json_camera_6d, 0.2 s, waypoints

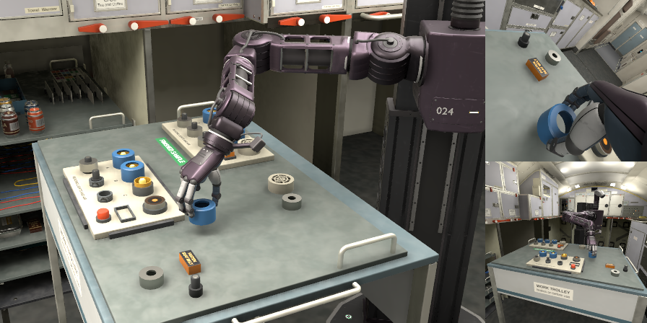R -81 89 1197, 0 91 41, -77 26 -58, 48, tips 13 9 105, 20 69 105, 5 70 105, -8 34 53, -17 33 48. Base. Camera 1438, 0 -91 -41
{"arm": {"position": [-0.081, 0.089, 1.197], "rotation": [0.639, 0.312, -0.703, -0.769, 0.259, -0.585], "gripper": 0.048, "thumb": [0.013, 0.009, 0.105], "index": [0.020, 0.069, 0.105], "middle": [0.005, 0.070, 0.105], "ring": [-0.008, 0.034, 0.053], "little": [-0.017, 0.033, 0.048]}, "base": [0.000, 0.000, 0.000]}

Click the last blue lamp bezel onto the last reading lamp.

{"arm": {"position": [-0.120, 0.061, 1.227], "rotation": [0.517, 0.347, -0.782, -0.856, 0.209, -0.473], "gripper": 0.033, "thumb": [0.014, 0.027, 0.102], "index": [0.019, 0.061, 0.105], "middle": [0.005, 0.060, 0.103], "ring": [-0.008, 0.034, 0.051], "little": [-0.017, 0.033, 0.047]}, "base": [0.000, 0.000, 0.000]}
